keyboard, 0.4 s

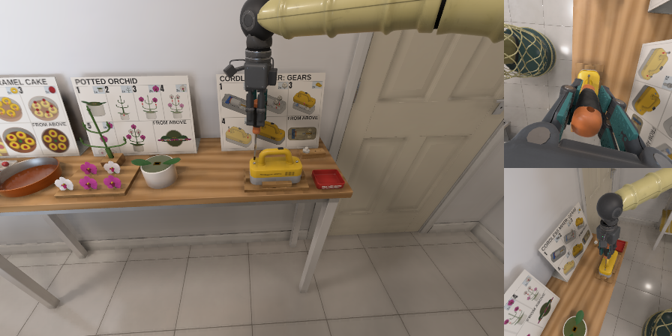R 13 265 585, -1 100 0, 16 1 99, 30. Camera 514, 0 61 79, 100 0 0

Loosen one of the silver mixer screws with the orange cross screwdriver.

> a4 f1 s2 e48 x9
